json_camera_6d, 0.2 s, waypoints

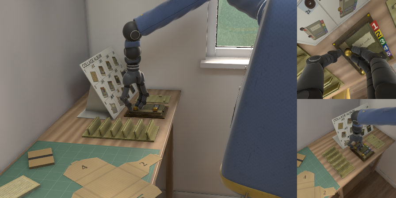R -67 30 1654, 2 93 36, 80 -23 55, 27, tips 0 -25 177, 15 24 178, -15 24 178. Base. Camera 654, -2 -94 -35
{"arm": {"position": [-0.067, 0.030, 1.654], "rotation": [-0.598, -0.274, 0.753, 0.801, -0.228, 0.553], "gripper": 0.027, "thumb": [0.000, -0.025, 0.177], "index": [0.015, 0.024, 0.178], "middle": [-0.015, 0.024, 0.178]}, "base": [0.000, 0.000, 0.000]}

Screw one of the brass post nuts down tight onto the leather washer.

{"arm": {"position": [-0.066, 0.030, 1.654], "rotation": [-0.870, -0.161, 0.466, 0.492, -0.316, 0.811], "gripper": 0.016, "thumb": [0.000, -0.019, 0.177], "index": [0.015, 0.020, 0.179], "middle": [-0.015, 0.019, 0.178]}, "base": [0.000, 0.000, 0.000]}
